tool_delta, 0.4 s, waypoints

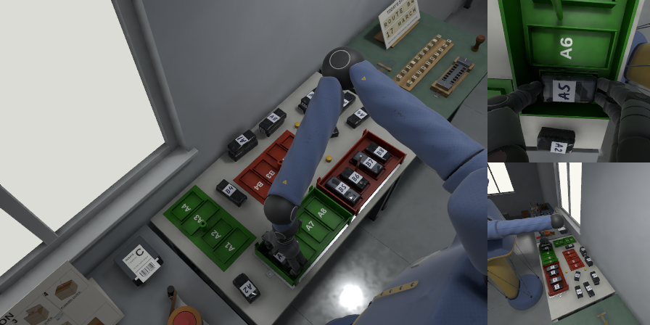R 58 1362 478, 0 100 0, 72 0 -69, 97, tips 0 -60 177, 15 59 178, -15 59 178. Base. Camera 1402, -5 84 54, 100 6 0

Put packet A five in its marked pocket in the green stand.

R500500500500500500506t500497500i500503500m500503500 B500500500
